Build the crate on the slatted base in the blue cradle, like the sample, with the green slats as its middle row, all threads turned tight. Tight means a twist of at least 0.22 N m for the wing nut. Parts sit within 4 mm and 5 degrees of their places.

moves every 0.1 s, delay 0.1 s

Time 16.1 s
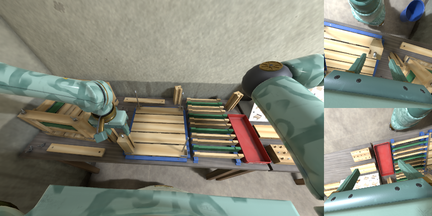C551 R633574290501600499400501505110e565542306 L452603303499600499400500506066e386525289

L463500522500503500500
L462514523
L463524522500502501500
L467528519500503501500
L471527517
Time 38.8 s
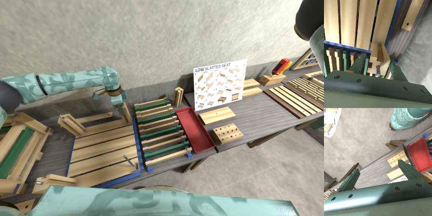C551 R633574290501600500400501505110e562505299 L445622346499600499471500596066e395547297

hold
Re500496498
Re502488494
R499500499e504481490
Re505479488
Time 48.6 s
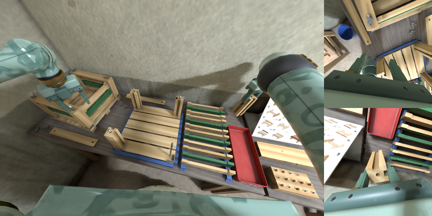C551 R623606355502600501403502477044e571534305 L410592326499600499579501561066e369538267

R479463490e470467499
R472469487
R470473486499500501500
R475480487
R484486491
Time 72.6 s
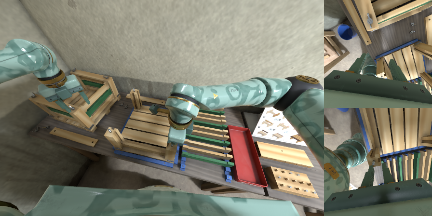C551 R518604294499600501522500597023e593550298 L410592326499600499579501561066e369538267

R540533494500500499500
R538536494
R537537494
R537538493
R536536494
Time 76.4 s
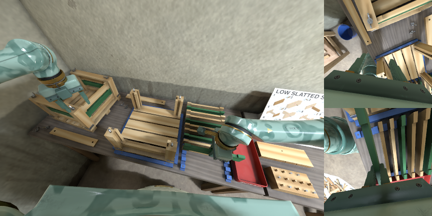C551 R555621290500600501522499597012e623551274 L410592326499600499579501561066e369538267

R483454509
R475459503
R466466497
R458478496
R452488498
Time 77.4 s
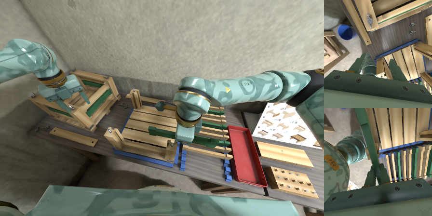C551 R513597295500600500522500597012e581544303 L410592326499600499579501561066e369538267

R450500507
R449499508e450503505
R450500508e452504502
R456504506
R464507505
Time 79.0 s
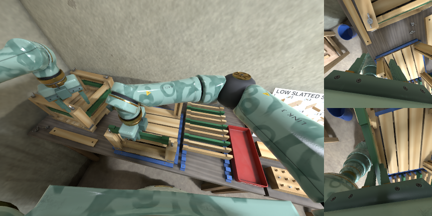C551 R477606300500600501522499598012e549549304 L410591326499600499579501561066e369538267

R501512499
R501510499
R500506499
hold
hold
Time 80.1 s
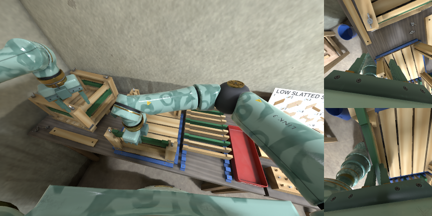C551 R477618300500600501522499598012e549557303 L410591326499600499579501561066e369538267

R500527499
R501524499
R500519499
R500514500
R500509500
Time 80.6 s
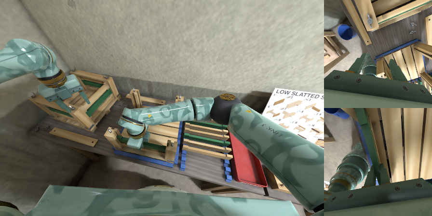C551 R477632300500600501522500598012e548565300 L410592326499600499579501561066e369538267

R500504500
R500501499500500500514
hold
hold
hold
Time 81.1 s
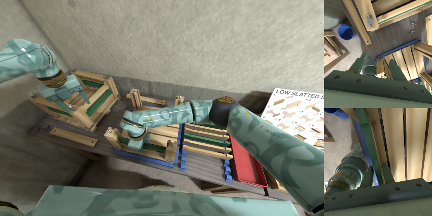C551 R477634300500600501522499598026e548566300 L410592326499600499579501561066e369538267

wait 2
R500492500
R501483500
R505473500
R510465499500500500497
R523464499
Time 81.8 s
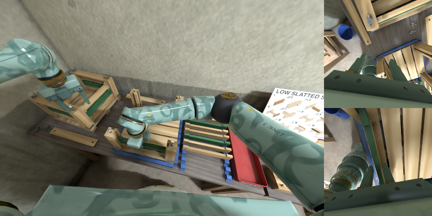C551 R478625300500600501522499598026e551559303 L410592326499600499579501561066e369538267

R534467499
R540469499
R541471498e540484502
R542473498e541485499
R544476499e543484496
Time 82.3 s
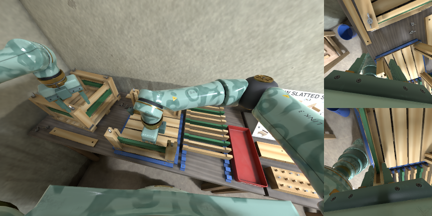C551 R497607299499600501522499598023e572549305 L410592326499600499579501561066e369538267

R547485498e546489491
R549497498
R546511498
R543523498
R539530498
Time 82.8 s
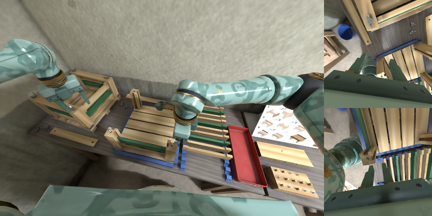C551 R522605298499600501522499598023e597548297 L410592326499600499579501561066e369538267

R537533498
R536534498
R536534498
R536534498
R536534499
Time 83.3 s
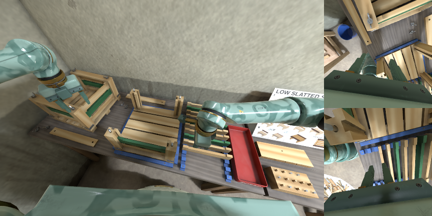C551 R543624297499600500522500598023e614555283 L410592326499600499579501561066e369538267

R534533499
R531529498
R524522499
R515514499
R507506500
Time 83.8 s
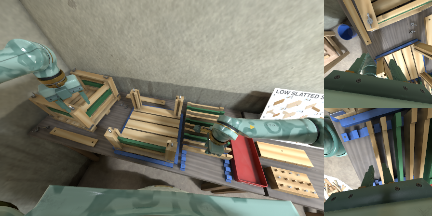C551 R559640297500600500522500598023e622558272 L410592326499600499579501561066e369538267

R502501500
hold
hold
R499507500
R499515500501500500500
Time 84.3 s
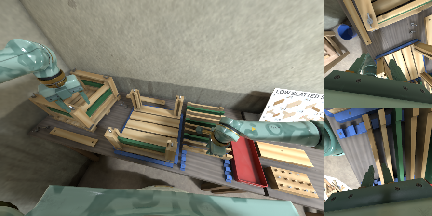C551 R560642297500600500522500598023e622559272 L410592326499600499579501561066e369538267

R500521499
R500523499
R500520500
R500513500
R500506499
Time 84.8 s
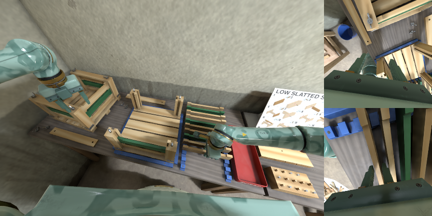C551 R560652297500600501522499598023e619565272 L410592326499600499579501561066e369538267

R500502499
hold
hold
R500499500500500500477
hold
hold
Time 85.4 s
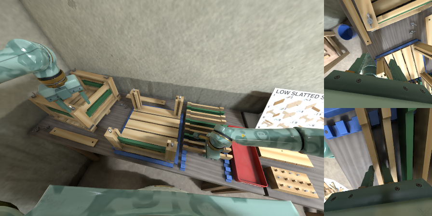C551 R560653297500600501522499598012e619565272 L410592326499600499579501561066e369538267

hold
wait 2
R500492500
R500482500
R500468499
R499458499
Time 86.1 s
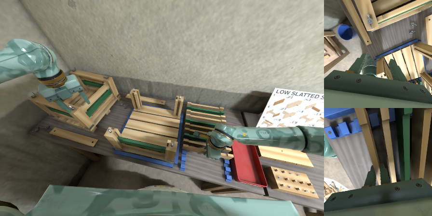C551 R560648297500600501522499598012e621561272 L410592326499600499579501561066e369538267

R493453500
R485453500
R475456501
R468460501
R465462501
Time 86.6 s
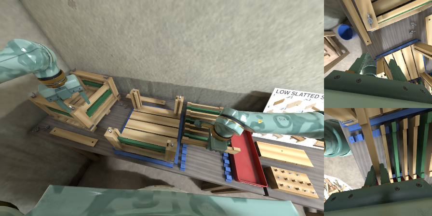C551 R551623297500600501522499597012e618552279 L410592326499600499579501561066e369538267

R464463501
R462464501
R460468501
R456477501
R451484501
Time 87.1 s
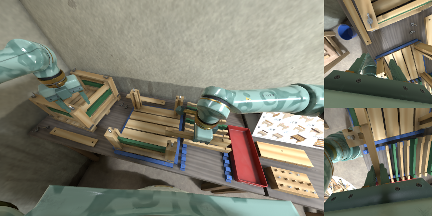C551 R530604298500600501522499597012e600545296 L410592326499600499579501561066e369538267

R449489502
R450491502
R450492501
R449493501
R448495502
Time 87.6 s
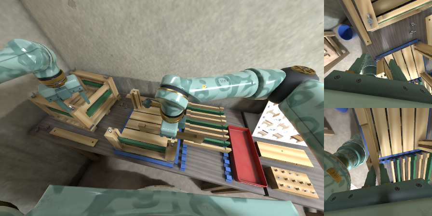C551 R502599299500600501522499597012e571543305 L410592326499600499579501561066e369538267

R449497502
R454502502
R463507502e464508497
R477514501
R489519501
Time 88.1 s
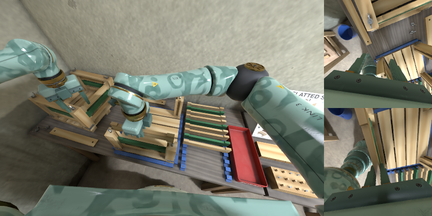C551 R478600300500600501522499597012e549545305 L410592326499600499579501561066e369538267

R497516501
R500509500
R501503500
hold
R500500500
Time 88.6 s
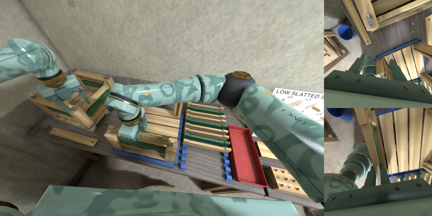C551 R477605300500600501522499597012e549548305 L410592326499600499579501561066e369538267

hold
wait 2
R501504500
R501509500499500500500
R501511500
R500511500
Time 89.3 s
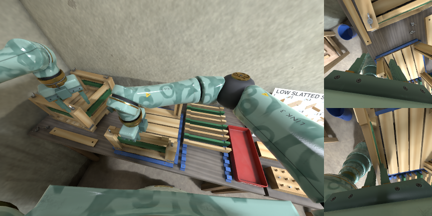C551 R477608300500600500522500597012e549550304 L410592326499600499579501561066e369538267

hold
R500501499
hold
hold
R500506500
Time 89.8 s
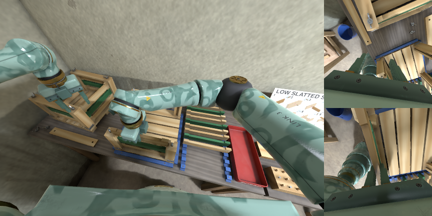C551 R477611300500600500522500598012e549551304 L410592326499600499579501561066e369538267

R500514500
R500518499
R501518499
R501514499
R500509500
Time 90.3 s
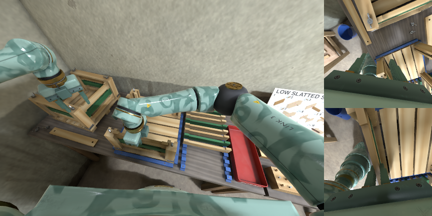C551 R477619300500600500522500598012e548556303 L410592326499600499579501561066e369538267

R500505500
R500501500500500500514
hold
hold
hold
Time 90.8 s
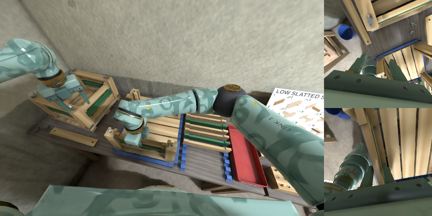C551 R477621300500600500522500598026e548557303 L410592326499600499579501561066e369538267

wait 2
R500491499
R501482499
R507475500
R514470501500500500497e515485505
R529474502
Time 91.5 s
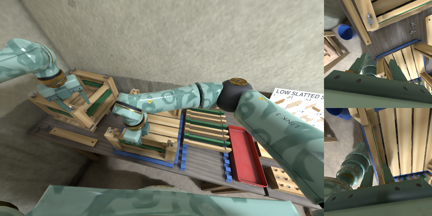C551 R480610300499600501522499597025e552551305 L410592326499600499579501561066e369538267

R542482502
R549486503
R551488503
R552492503
R552498503500500499500
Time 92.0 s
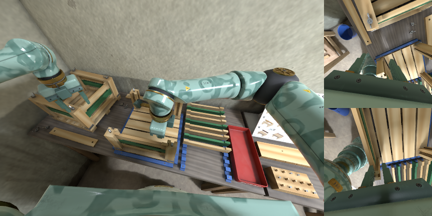C551 R505603302499600501522500597023e578545304 L410592326499600499579501561066e369538267

R551509503e549504484
R549520503
R545529503
R541532503
R541534502
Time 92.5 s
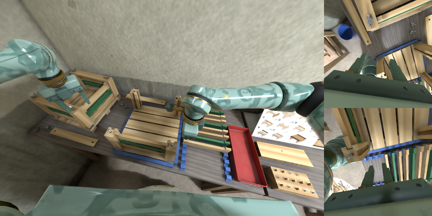C551 R531614304500600501522500598023e602550293 L410592326499600499579501561066e369538267

R540534502
R540534502
R540533502
R538532502
R535530502
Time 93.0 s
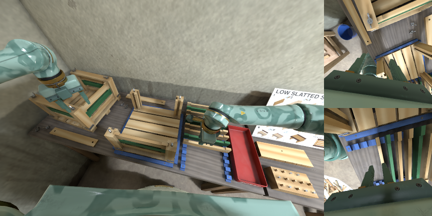C551 R553633305500600500522500598023e617556279 L410592326499600499579501561066e369538267

R527523502
R518515502
R509507500
hold
hold
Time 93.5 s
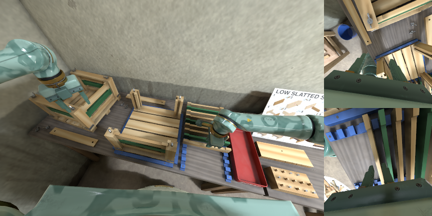C551 R562641305500600501522499598023e621558274 L410592326499600499579501561066e369538267

hold
R499507500
R499515500
R500521499
R500523500
R500519500
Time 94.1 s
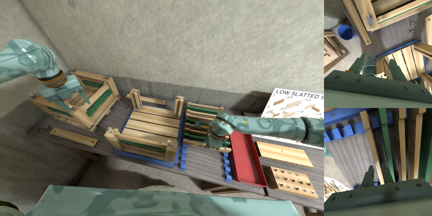C551 R562648305500600500522500598023e618562275 L410592326499600499579501561066e369538267

R500513500
R500506500
R500501499
R500500499
R500500499500500500477
